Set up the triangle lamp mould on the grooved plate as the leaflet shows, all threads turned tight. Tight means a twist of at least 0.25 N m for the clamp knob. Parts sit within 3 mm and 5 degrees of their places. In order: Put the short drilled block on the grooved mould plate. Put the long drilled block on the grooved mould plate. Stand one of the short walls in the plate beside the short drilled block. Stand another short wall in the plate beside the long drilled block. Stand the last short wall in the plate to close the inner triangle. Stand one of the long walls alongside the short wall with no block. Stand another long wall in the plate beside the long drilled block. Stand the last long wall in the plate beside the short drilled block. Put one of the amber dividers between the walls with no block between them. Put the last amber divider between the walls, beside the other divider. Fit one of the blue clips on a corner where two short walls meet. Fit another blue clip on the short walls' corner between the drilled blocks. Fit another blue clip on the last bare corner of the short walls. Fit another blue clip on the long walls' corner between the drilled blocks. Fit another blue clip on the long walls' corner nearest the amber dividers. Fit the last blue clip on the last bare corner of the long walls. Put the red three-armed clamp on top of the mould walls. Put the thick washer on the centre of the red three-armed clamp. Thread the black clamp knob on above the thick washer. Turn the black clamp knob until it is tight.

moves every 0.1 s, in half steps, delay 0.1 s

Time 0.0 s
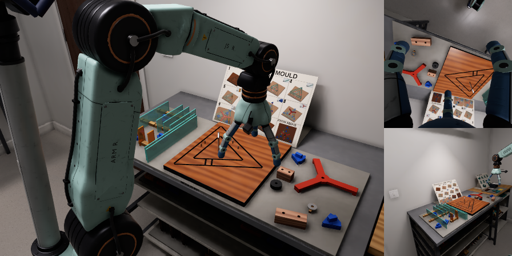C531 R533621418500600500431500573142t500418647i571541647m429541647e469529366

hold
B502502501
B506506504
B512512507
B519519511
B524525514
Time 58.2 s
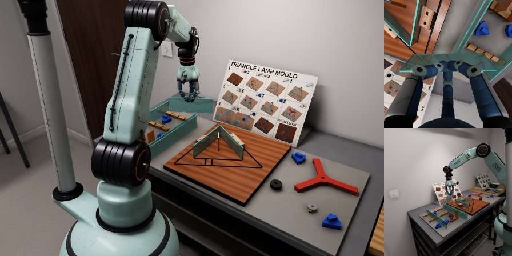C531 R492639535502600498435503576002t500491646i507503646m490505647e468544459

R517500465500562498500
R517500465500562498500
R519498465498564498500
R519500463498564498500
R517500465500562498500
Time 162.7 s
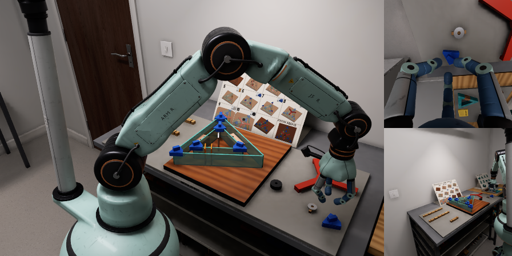C531 R593666409499600500597501524026t500479646i518510646m482511646e519558413

R506540496500504498500
R500520500
R498508500500500498500
hold
hold
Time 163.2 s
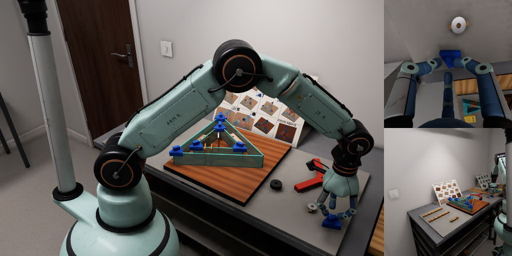C531 R594671408500600500597500523026t500479646i518510646m482511646e521560413

R500514500
R500528500
R500532502
R502528502
R500518500
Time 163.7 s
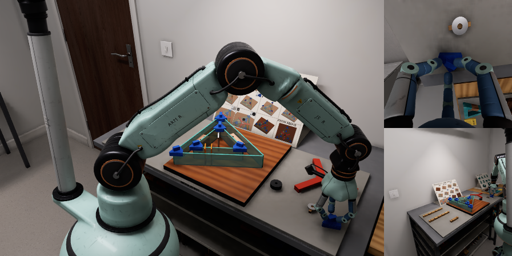C531 R594677408500600500597500523026t500479646i518510646m482511646e524563413

hold
R500500500
Rt500504500i496498500m504497500
hold
Rt500504500i496498500
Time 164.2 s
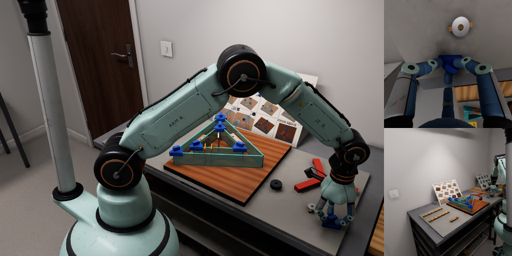C531 R594678408500600500597500523021t500482646i516509647m484509647e524564413

Rt500504500i496497500m504497500
Rt500504500i496498500m504498500
Rt500504500i496497500m504498500
Rt500501500i499499499m501499499
Rt500503498i495497497m505497497
Rt500505497i492496495m508496495
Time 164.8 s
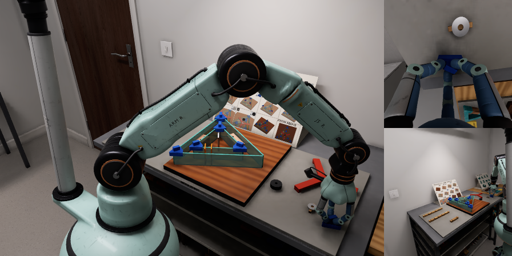C531 R594678408500600500597500523014t500485647i513507647m487507647e524564413

Rm507496496
Rt500505498m507496497
Ri493496497
Rm507497497
R500498500
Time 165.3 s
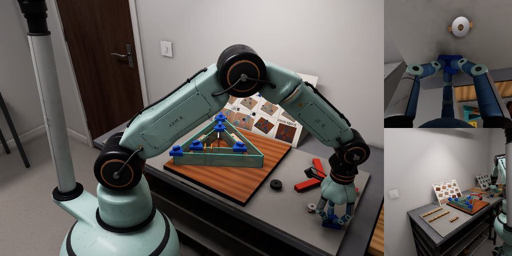C531 R594678408500600500597500523012t500486646i512506646m488506646e524564413

R500488500
R500474500498498500500
R498448504498496500500
R493426509500490500500
R484412529500472500500
